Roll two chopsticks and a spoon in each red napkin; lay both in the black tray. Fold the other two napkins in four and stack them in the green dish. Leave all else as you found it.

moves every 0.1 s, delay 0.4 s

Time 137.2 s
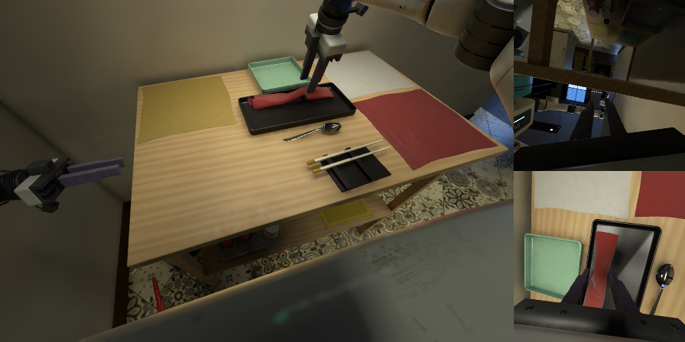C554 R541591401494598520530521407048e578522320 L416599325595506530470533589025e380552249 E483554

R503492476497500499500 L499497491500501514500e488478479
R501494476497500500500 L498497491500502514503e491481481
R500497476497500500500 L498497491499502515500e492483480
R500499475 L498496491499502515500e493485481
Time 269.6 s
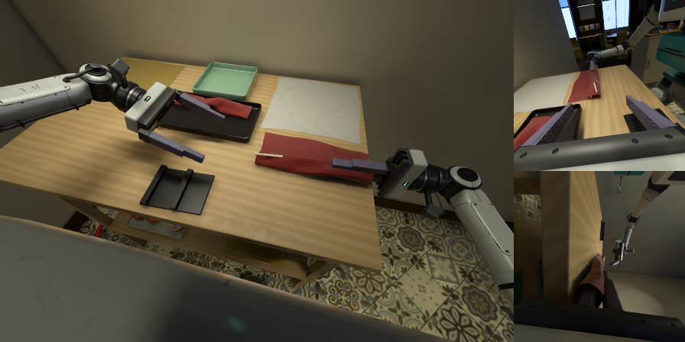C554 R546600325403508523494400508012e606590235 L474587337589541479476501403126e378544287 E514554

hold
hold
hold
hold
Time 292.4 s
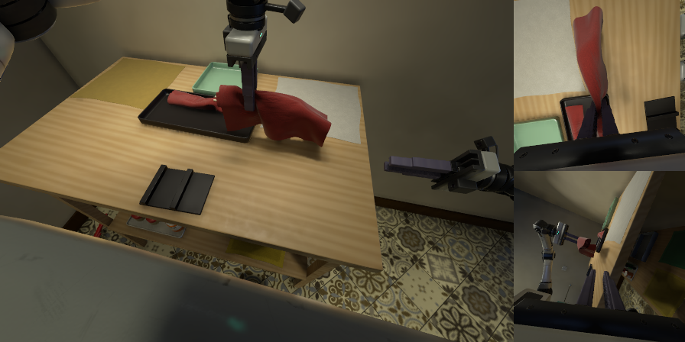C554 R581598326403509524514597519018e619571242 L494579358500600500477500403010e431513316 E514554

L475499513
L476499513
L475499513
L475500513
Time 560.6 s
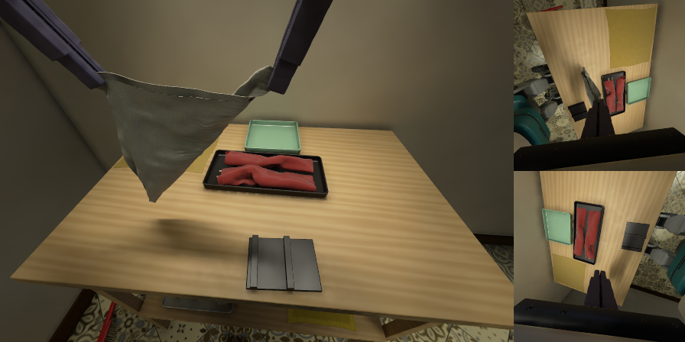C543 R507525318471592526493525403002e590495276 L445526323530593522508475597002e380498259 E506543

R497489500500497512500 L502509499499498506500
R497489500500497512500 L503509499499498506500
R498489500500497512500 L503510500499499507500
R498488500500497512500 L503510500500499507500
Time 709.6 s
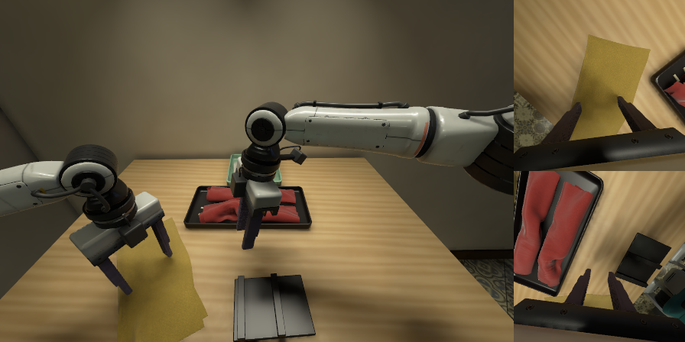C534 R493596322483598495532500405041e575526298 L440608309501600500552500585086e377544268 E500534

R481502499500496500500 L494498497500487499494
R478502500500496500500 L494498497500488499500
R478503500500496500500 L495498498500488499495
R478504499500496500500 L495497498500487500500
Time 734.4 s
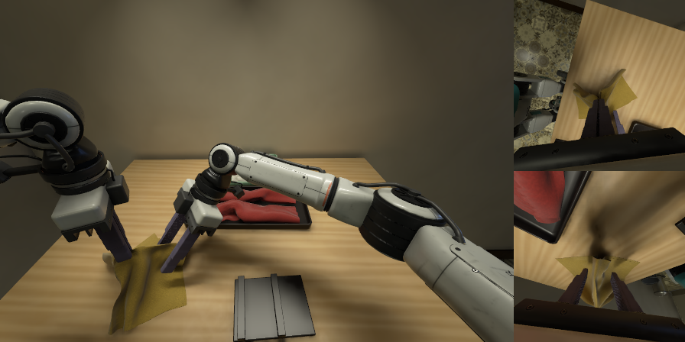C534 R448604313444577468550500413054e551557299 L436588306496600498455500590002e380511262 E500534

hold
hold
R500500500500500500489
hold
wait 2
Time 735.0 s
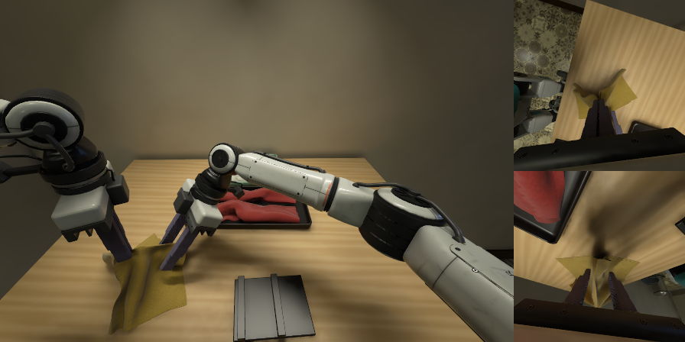C534 R448604313444577468550500413042e551557299 L436588306496600498455500590002e380511262 E500534

R500500500500500500490
hold
hold
hold
hold
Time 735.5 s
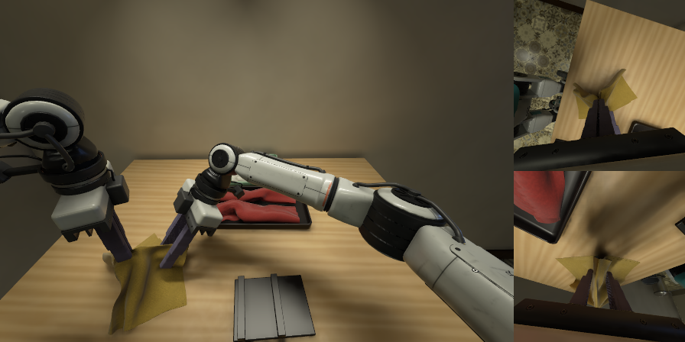C534 R448604313444577468550500413023e551557299 L436588306496600498455500590002e380511262 E500534

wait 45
R500500500500500500490
hold
hold
hold
hold
hold
R500500500500500500494
R500500500500500500494
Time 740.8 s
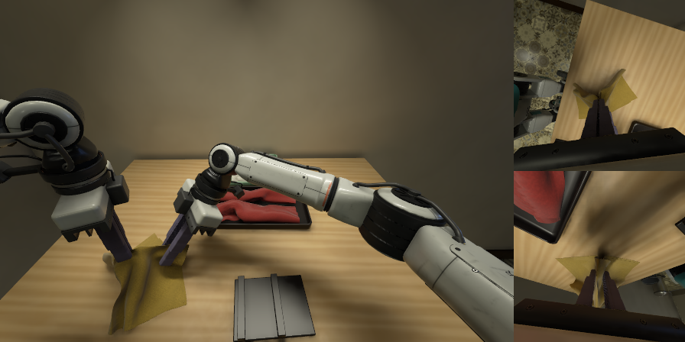C534 R448604313444577468550500413012e551557299 L436588306496600498455500590002e380511262 E500534

hold
hold
hold
hold
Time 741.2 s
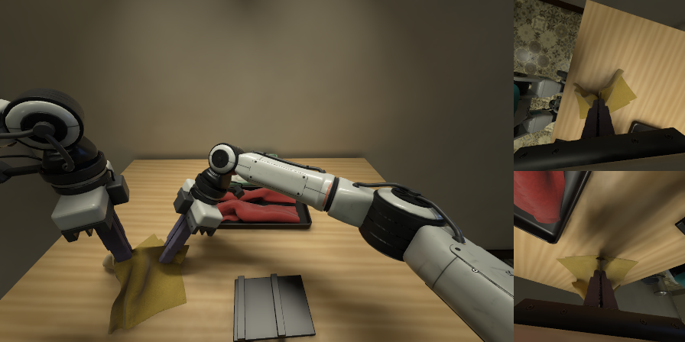C534 R448604313444577468550500413003e551557299 L436588306496600498455500590002e380511262 E500534

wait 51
R501497500500500499500 L500498500
R502494501501500497500 L500495501501500499500
R503490502503501496500 L500491502502500497500
R504487502503502494500 L500487502502500495500
R505485502504502493500 L500485502503500494500
R505484502504502492500 L501486503503500494500
R506484502504502492500 L503486503502501496500
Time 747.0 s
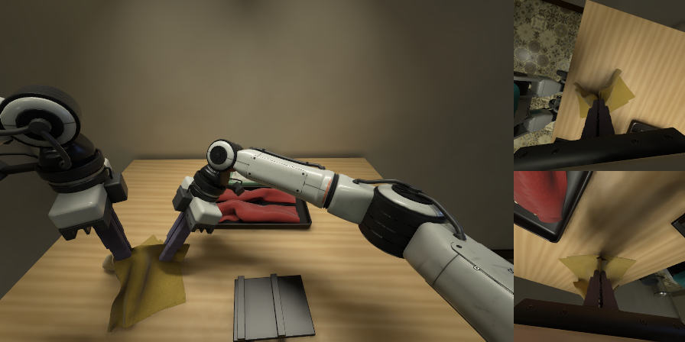C534 R449602314446578469550500413003e551555299 L436587306497600499455500589002e380510261 E500534

R506484502504502493500e496476501 L505486504501502497500
R507484502504502493500e495478500 L507487504501503498500
R507483502503503493500e495480499 L508487503501503498500
R509482503503503493500 L509487504501503498500
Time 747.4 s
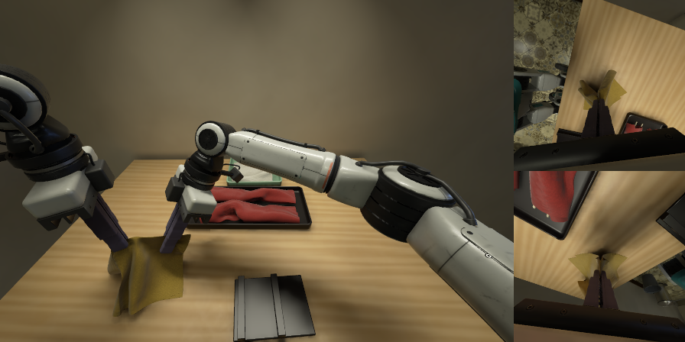C534 R451595315454585475547500412003e550548300 L437581307506600503456500590002e376512256 E500534

R511481503503503493500 L510487504501504498500
R512482503502503494500 L510487504501504498500
R512482503502503494500 L509487505501503498500
R512482503503503494500 L509489505501503498500
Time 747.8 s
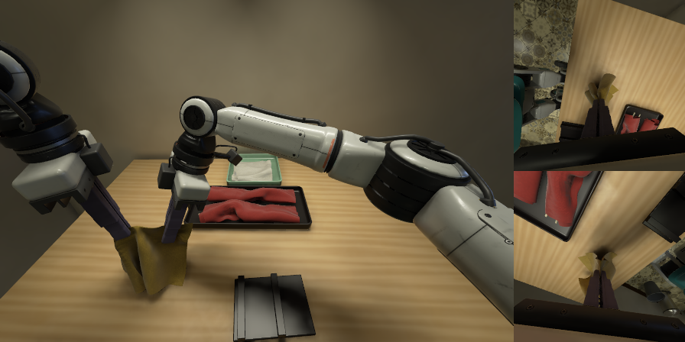C534 R454588316463591482543500410003e548538300 L440574309509599504459500591002e377511256 E500534

R511482502503503493500 L510490505501503498500
R512482503502503493500 L512491505501504499500
R513483504502503494500 L513492506501504500500
R515485504503504496500 L513492507501503500500
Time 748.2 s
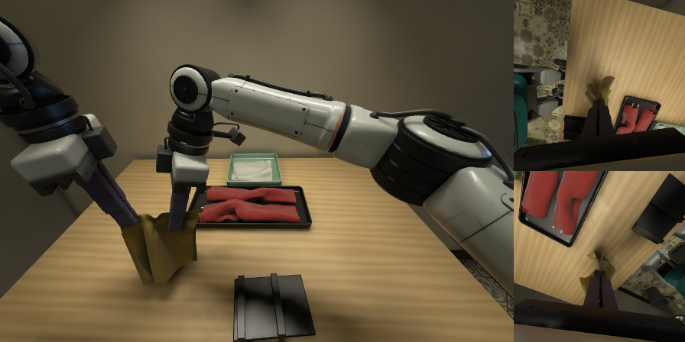C534 R459580317471595487539499408003e548530299 L444569311512599505464500593002e379509258 E500534

R516487505503505497500 L513492507501503499500e509491506
R517488505502505498500 L513492507502504499500
R518488505502504498500 L512493506502504500500
R519488506502504498500e512490499 L512493506501503500500
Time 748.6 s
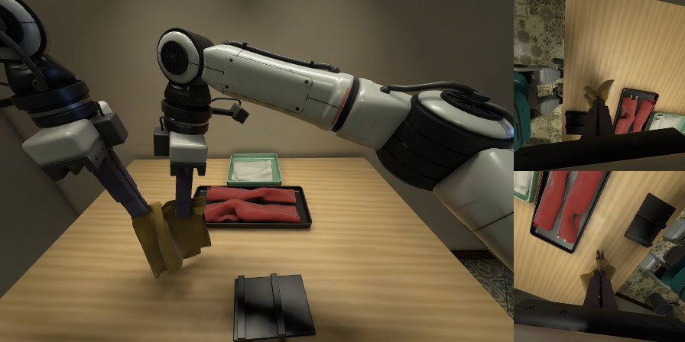C534 R465571319480598493533500406003e548522298 L450564314514599506470499595002e383505262 E500534

R518489506502505498500e511488498 L513492506501503500500
R517490505501505498500 L513492507502504500500
R516490505501504498500 L511494506
R512492503501503498500 L508495504501502499500
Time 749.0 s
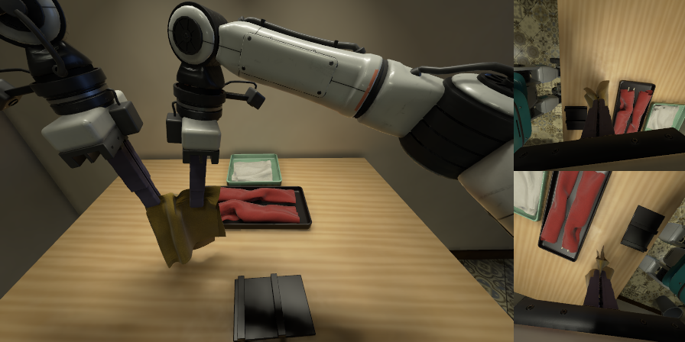C534 R473566321482598498527503404003e553519297 L455562316515599507475497597002e387502264 E500534

R507495502 L505497502
R503498501501501499500 L502498501500501500500
hold
R500500500500500500500
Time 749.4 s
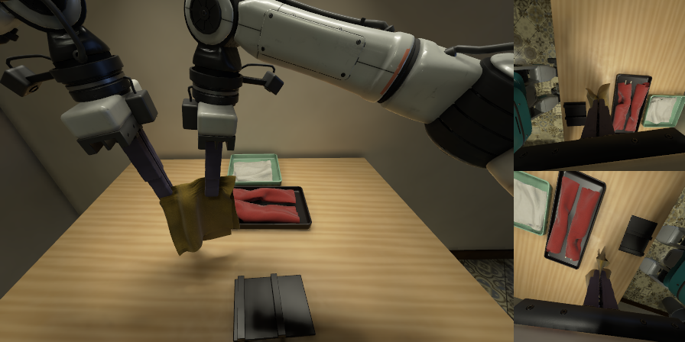C534 R480562323485599501521504402003e558515297 L460559319515599508479495598002e391500267 E500534

R500500500
hold
hold
hold
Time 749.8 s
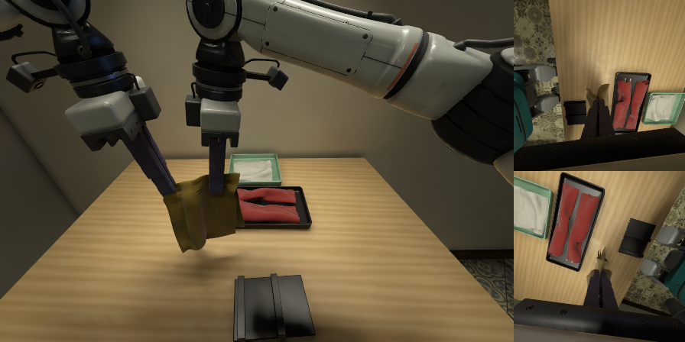C534 R480562323486599502520505402003e558515296 L461558319515598508480495598002e392500267 E500534

hold
hold
hold
hold
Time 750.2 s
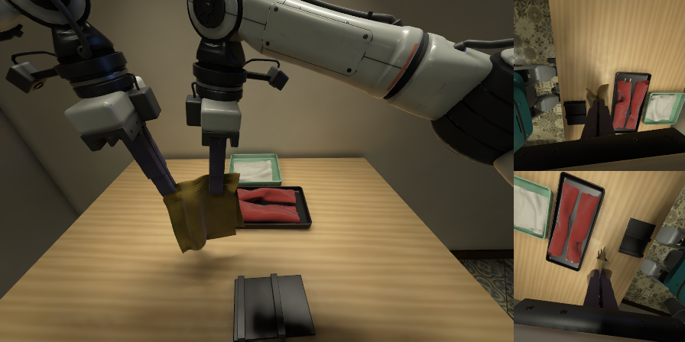C534 R481562323485599502520505402003e558515296 L461558319515598508480495598002e392500267 E500534

hold
hold
hold
R502499502501500500500 L502500503501501500500
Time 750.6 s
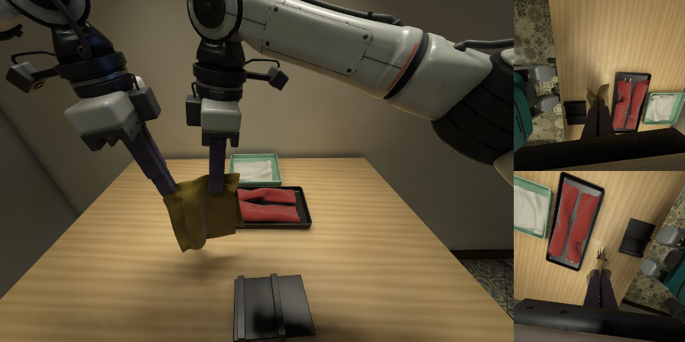C534 R481562323485599502520505402003e558515296 L461558319515598508480495598002e392500267 E500534

R505499505502501500500 L505499506501501501500
R509498510503502500500 L509498511502502501500
R513497514503503500500 L512497514504502501500
R515496516504503500500 L513497517504502502500
R515496516504503499500 L513496518504503502500
R515497516505503499500 L514496518504503501500
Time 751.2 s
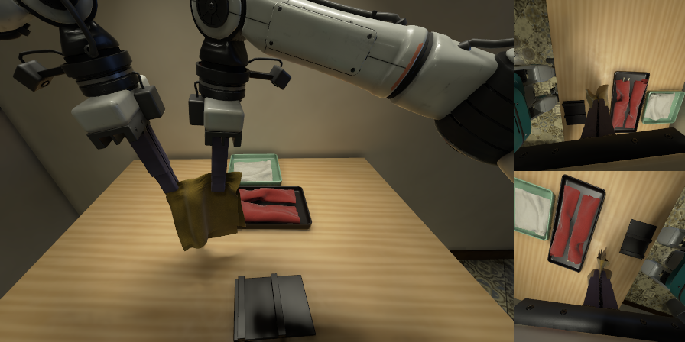C534 R482561325485599504519506402003e559515296 L462558321515599509481494598002e393500268 E500534

R515497516505503500500 L514496517505503501500
R515496516504503500500 L514497517505503502500
R515496516504504499500e509495497 L514497518505503502500
R515497516505504499500 L513496518504503501500
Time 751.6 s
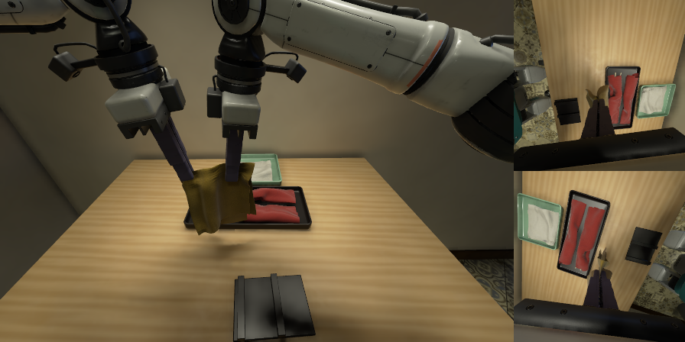C534 R489560332486598511514513402003e564514296 L468556329513598514486487598002e401498274 E500534

R514497516505503500500 L513496518504503501500
R513497517505503500500 L512497518504502502500
R511498518505503499500 L511497519505502502500
R509498520505502499500 L509498520506502501500
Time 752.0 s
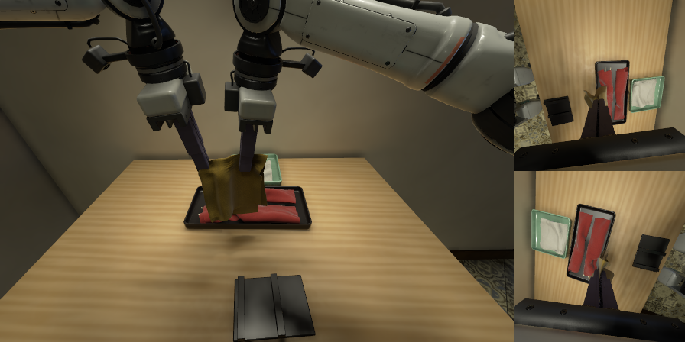C534 R495558339487597518509520402003e569513295 L474555337511597520491481598002e408496278 E500534

R507499521505501500500 L507499520506501500500
R505500521506501500500 L505499521506501500500
R504500521506501499500 L504499522506501501500
R503499521506501499500 L504500522506500501500
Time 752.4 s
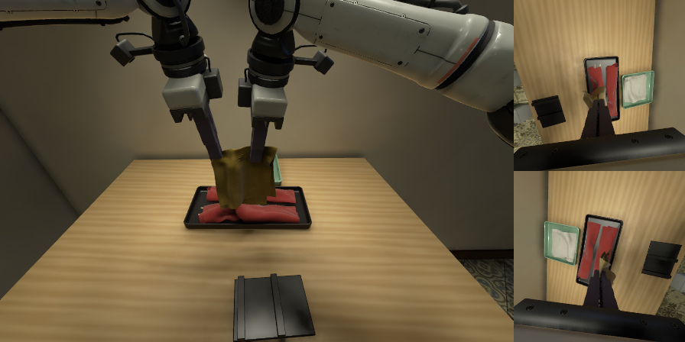C534 R500557347489596526506527404003e571513295 L479553345510596526494474596002e414496281 E500534

R504500522506501500500e500499499 L503500522506500500500
R504500522507501500500 L503500523507501500500
R503499522507501500500 L503500523507501501500
R503500522506501500500 L503500522506500501500
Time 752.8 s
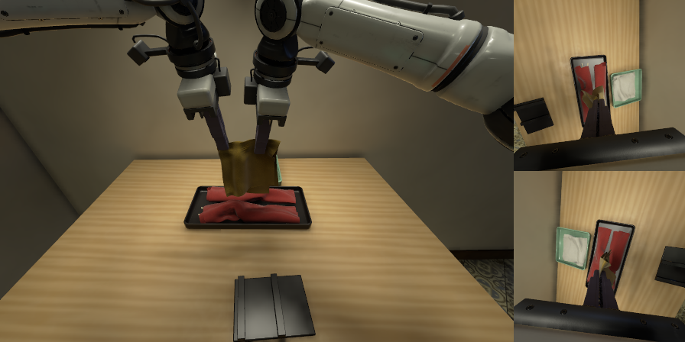C534 R502557356489594533505534406003e571514295 L481553353510594533496467594002e417497282 E500534

R504501522506501500500 L504500522506500500500
R504500522506500499500 L504500523506501500500
R503500522506500500500 L503499523506501501500e509501503
R503500522506501500500 L503500522507500501500
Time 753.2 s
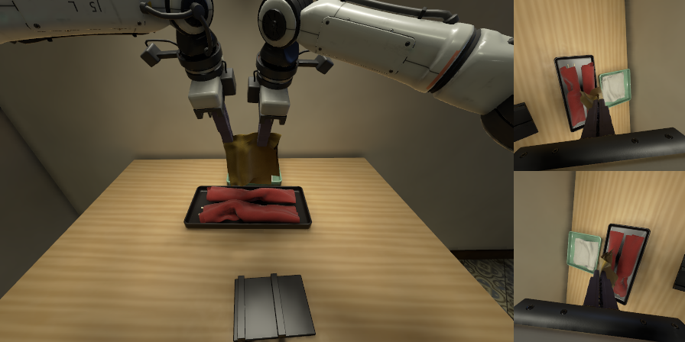C534 R503557366490590543503543410003e570514296 L483553364509590543497458590002e421499285 E500534

R504500522506501500500 L503500522507500500500
R502500521507501500500 L503501522506501500500
R502501522507501500500 L502500523506500500500
R502502522506501500500 L502501523507500501500
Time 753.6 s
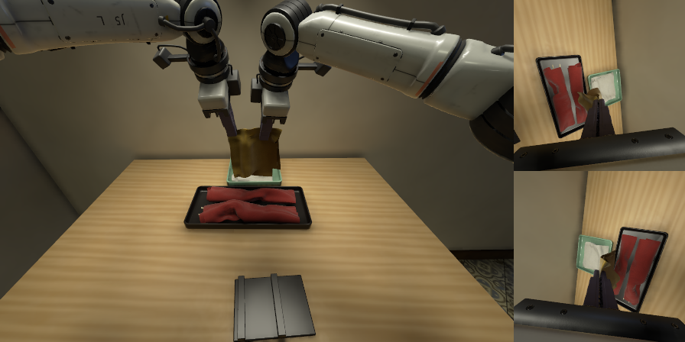C534 R505557376491586550503551414003e569516296 L484553374509586550498450586002e425500287 E500534

R501503521506501500500 L502503522507500501500
R500504521507500500500e497503501 L501503522507500500500
R500504522508500500500 L500504522507500500500
R501504522508500500500 L500504522507500500500
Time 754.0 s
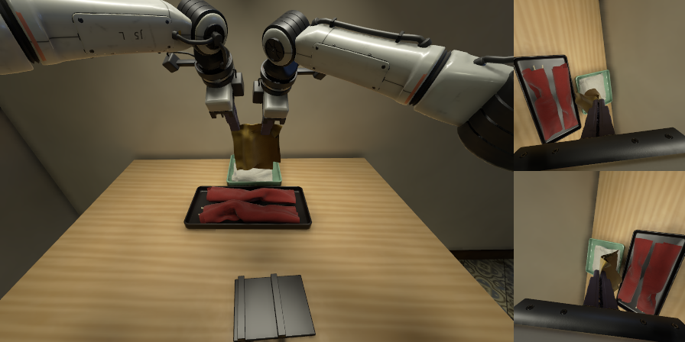C534 R506557384491582557502558418003e568517297 L485553383509582557498443582002e428502289 E500534

R500505521507500500500 L500505522508500500500
R499505521507500500500 L500505522508500500500
R499504522507500500500 L499505522507500500500
R500505522507500500500 L500505522507500500500
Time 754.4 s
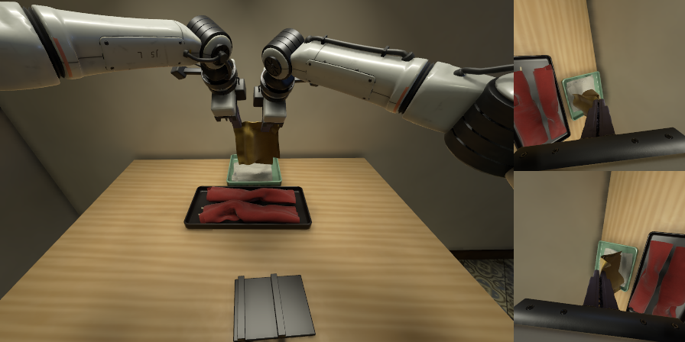C534 R506559395491574566502567426003e565520298 L485555394508575566499434575002e432506292 E500534

R500505521507500500500 L500505522508500500500
R500506520507500500500 L500506522508500500500
R500507520507500500500 L500507521507500500500
R499509520507500500500 L499509521506500500500
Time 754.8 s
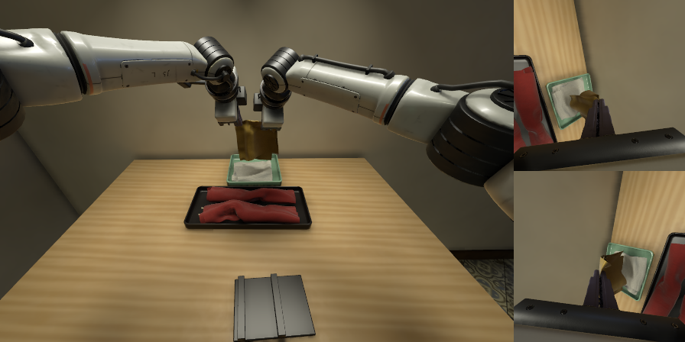C534 R506562404491567573502574432003e561524299 L485558403508567573499426568002e434510294 E500534

R500510520506500500500 L499509520506500500500
R500510518505500500500 L499510519505500500500
R500510516504500500500 L500511516505500500500
R500508511503500500500 L500508512
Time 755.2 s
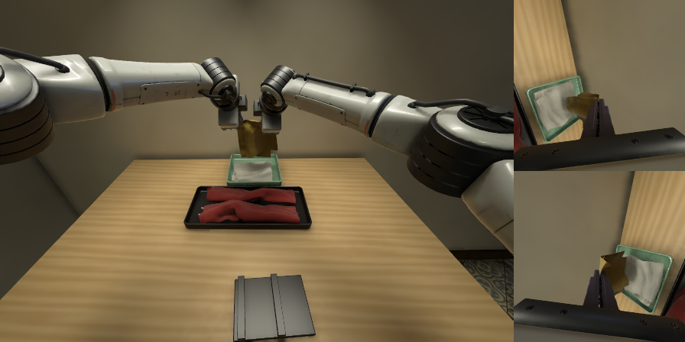C534 R506565413491560580502580440003e557529300 L485561413508560580499420560002e438516297 E500534

R500505507502500501500 L500505508502500500500
hold
R500501501501500500500
L499500500
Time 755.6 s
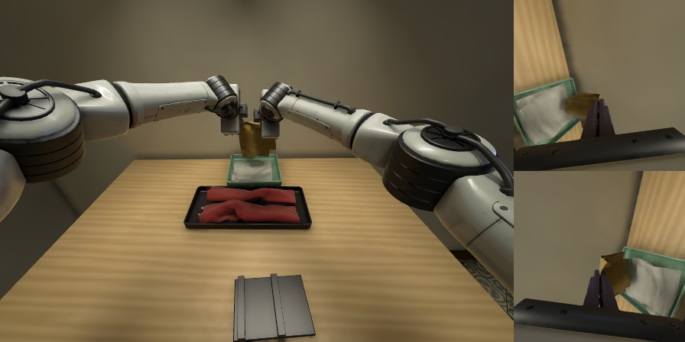C534 R505569420491555583502583445003e552534300 L485565419508555583499416555002e442522298 E500534

hold
hold
hold
hold
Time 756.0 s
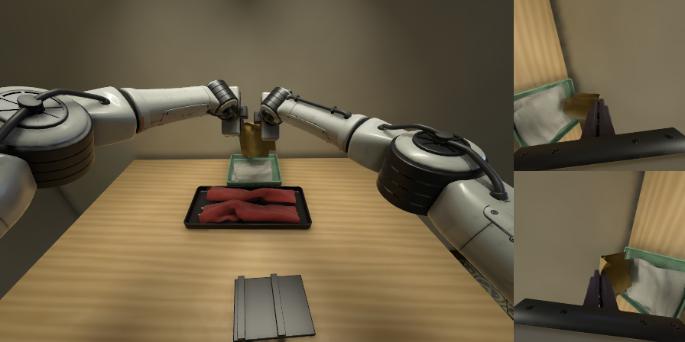C534 R505570421491554584502584446003e551535300 L485566420508554584499416554002e442524299 E500534

hold
hold
hold
hold
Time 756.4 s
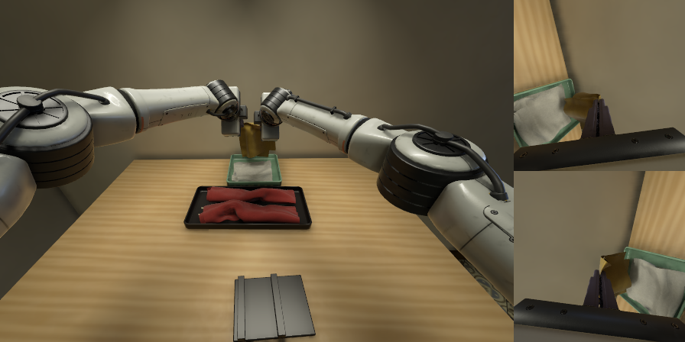C534 R505570421491554584501584446003e551535300 L485566420508554584499416554002e442524299 E500534

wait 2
R500499502501500500500 L500499501502499501500
R499499503502500500500 L500498503503499501500
R499500506504499501500 L501497506504499501500
R500499508506499501500 L500496509506499501500
